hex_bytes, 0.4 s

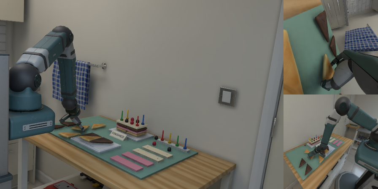R -298 544 1627, 51 82 27, -47 0 89, 35, tips 15 13 124, 15 81 125, 6 44 71. Base. Camera 572, 2 19 98, 100 -10 0

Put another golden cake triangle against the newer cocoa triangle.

6FE5A969485F80688CAB6800800800800800800800800800800800800
